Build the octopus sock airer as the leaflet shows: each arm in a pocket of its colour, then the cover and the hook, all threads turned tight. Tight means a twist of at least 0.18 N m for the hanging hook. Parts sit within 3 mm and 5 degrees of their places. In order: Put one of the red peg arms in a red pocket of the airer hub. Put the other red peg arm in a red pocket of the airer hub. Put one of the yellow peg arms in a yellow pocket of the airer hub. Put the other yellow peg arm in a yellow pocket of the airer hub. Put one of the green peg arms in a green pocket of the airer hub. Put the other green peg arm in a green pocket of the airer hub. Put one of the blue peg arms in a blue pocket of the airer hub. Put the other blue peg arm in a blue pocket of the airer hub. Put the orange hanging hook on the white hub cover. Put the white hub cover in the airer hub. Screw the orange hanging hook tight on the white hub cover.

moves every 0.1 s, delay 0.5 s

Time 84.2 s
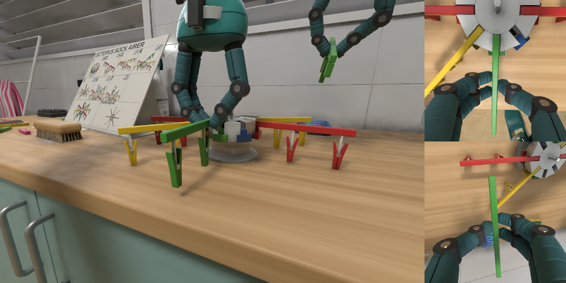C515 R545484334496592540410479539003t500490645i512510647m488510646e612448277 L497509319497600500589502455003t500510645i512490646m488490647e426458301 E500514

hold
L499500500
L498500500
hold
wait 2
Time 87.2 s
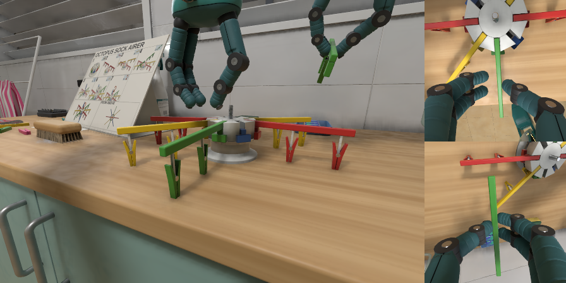C515 R545484334496592540410479539003t500489646i512510647m488510647e612448277 L495500321499600505582504442018t500518646i512483646m488483647e425454300 E500514

R476502515492500499500 L486491517515540508500
R465503522487500499500 L486491516515539510500
R458504527485500499500 L485492516516538512500
R456504529484500499500t500511494i500491496 L486492516516536513500e479496489
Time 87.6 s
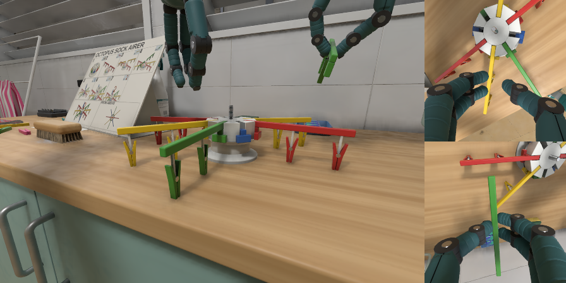C515 R545484334496592540410479539003t500489646i512510647m488510647e612448277 L489494328504597522536519409018t500518646i512483646m488483647e417451297 E500514

R457508528484500499500 L486491516517535515500
R461516525486500500500 L486491515517535517500
R471521519490500500500 L486491515517534518500
R485521510 L487492515518532519500
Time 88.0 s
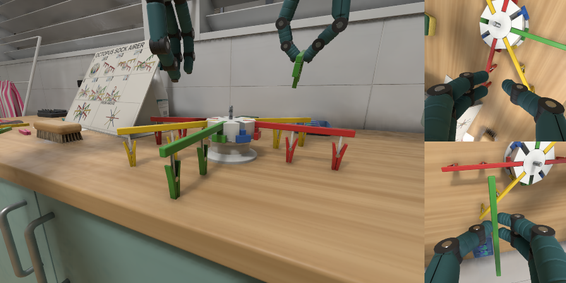C515 R534486341497597525410486542003t500489646i512510647m488510647e600449287 L483490335510591540477541412018t500518646i512483646m488483647e408451294 E500514

R496516504 L489493513516526517500
L493495509512519514500
L496497506507512509500
hold
